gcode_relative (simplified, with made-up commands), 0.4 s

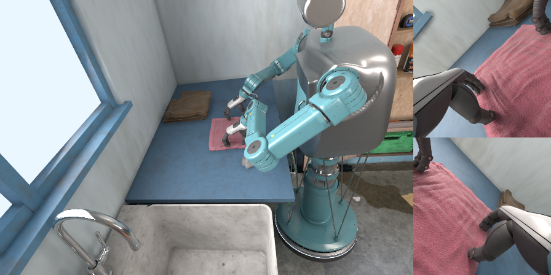R 427 -205 869, 2 1 -100, 100 4 2, 56, tips 15 12 124, 21 82 126, 4 82 125. L 419 13 869, 2 0 -100, -100 -3 -2, 56, tips 15 -12 124, 21 -82 125, 4 -82 125. Base. Camera 316 922 1634, 20 -77 -61, -98 -12 -17

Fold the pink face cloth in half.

T1 G91 G1 X0.5 Y-0.3 Z-4.0 A0.0 B0.0 C0.0 S56.1
T1 M100 (index) 0.0 0.8 -1.0
T2 G91 G1 X0.5 Y0.0 Z-4.3 A0.0 B0.0 C0.0 S56.3
